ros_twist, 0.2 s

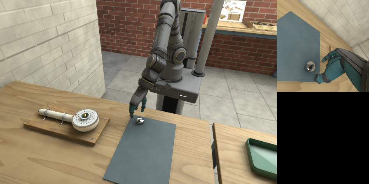R 512 -39 49, 0 0 -100, 92 -39 1, 30, tips 13 10 105, 13 68 105, 5 36 62. Base. Camera 972 146 518, -75 -30 -59, -39 92 3

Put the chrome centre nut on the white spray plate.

twist: {linear: {x: 0.023, y: 0.062, z: -0.050}, angular: {x: 0.00, y: 0.00, z: 0.00}}
gripper: {position: 0.030}
thumb: {thumb_x: 0.000, thumb_y: 0.000, thumb_z: 0.000}
index: {index_x: 0.000, index_y: 0.000, index_z: 0.000}
middle: {middle_x: 0.000, middle_y: 0.000, middle_z: 0.000}
cmd_vel: {linear: {x: 0.000, y: 0.000}, angular: {z: 0.00}}
